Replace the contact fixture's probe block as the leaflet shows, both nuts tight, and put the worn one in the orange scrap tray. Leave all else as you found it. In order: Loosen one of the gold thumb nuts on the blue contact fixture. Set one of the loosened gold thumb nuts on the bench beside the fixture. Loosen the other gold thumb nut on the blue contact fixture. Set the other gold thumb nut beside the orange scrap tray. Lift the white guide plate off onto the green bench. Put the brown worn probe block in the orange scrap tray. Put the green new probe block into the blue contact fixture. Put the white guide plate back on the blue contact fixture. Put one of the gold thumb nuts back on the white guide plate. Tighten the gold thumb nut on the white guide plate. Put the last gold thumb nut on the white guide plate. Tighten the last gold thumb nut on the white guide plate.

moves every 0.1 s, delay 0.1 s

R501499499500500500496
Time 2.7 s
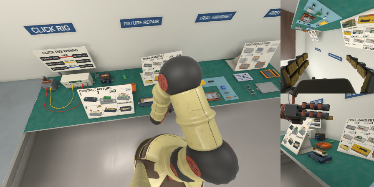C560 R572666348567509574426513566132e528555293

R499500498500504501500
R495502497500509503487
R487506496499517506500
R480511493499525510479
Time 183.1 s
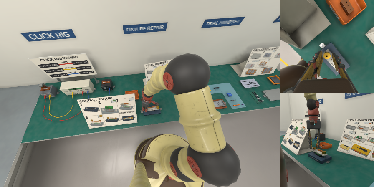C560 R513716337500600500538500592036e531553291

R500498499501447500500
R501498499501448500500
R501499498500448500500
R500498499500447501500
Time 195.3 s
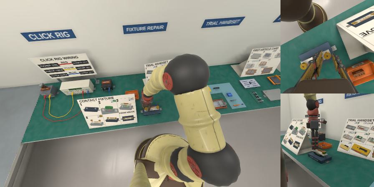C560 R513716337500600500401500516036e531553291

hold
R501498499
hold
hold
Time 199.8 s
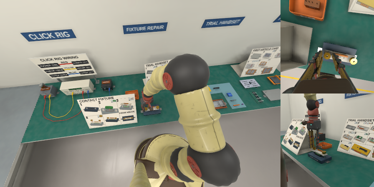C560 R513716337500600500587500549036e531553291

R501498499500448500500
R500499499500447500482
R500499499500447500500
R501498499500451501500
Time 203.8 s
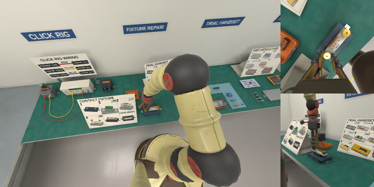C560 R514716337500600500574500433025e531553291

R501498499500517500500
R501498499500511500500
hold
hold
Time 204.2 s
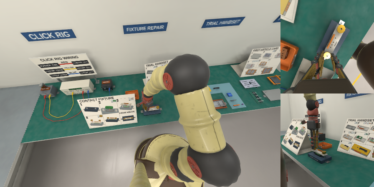C560 R513716336500600500561500421025e531553291

R501498499500500500504
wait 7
R501498499500500500516
hold
hold
hold
hold
hold
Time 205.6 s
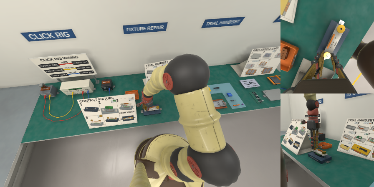C560 R513716336500600500560500420025e531553291

hold
hold
hold
R500499499
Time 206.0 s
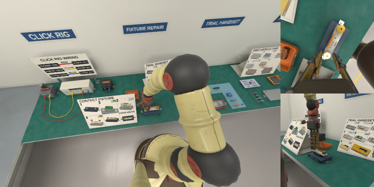C560 R513716337500600500560500420041e531553291

hold
R501493499502500501500
R502483499505500502509
R502476500509500503500
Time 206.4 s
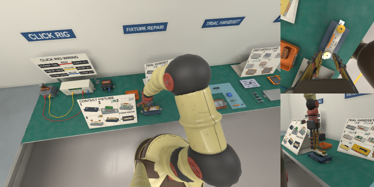C560 R513714336499600502560502420041e531552290

R501474501513500505516
R500475502516500506500
R499475504517500506523
R498475506517500506500
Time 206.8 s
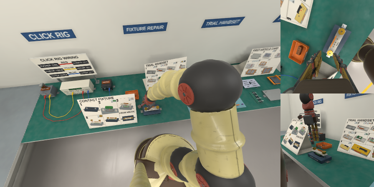C560 R513705338493598518560519422044e536545278

R497476507517500507520
R497476508517500507500
R498476509517500506510
R497476511517500506500
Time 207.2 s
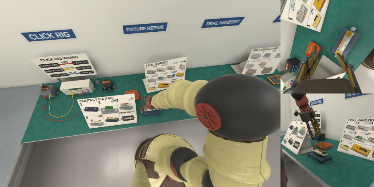C560 R511694342483588544556546431072e541541265

R497477511517500506511
R496476512518500506500
R497476511517500506508
R497478510516500506500
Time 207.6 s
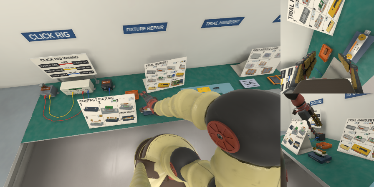C560 R509685347476572565551566445086e544541258

R498482508513500505500
R498487505510500504500
R499491503506500503500
R500494501503500501500
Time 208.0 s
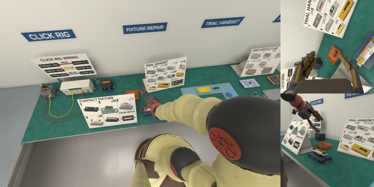C560 R508679350471560575547577456089e544543256

hold
hold
hold
hold
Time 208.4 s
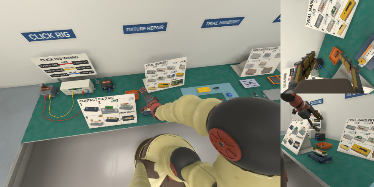C560 R508677351471558576546578458089e545543256

hold
hold
hold
hold
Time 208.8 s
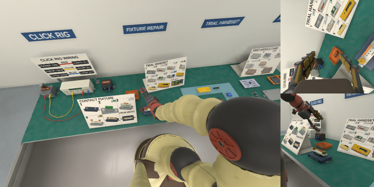C560 R508678351471558576546578458089e545543256

hold
hold
hold
hold
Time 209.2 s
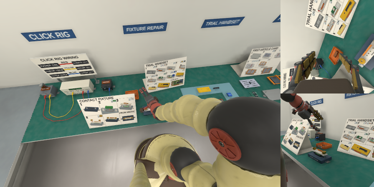C560 R508678351471558576546578458089e545543256

done
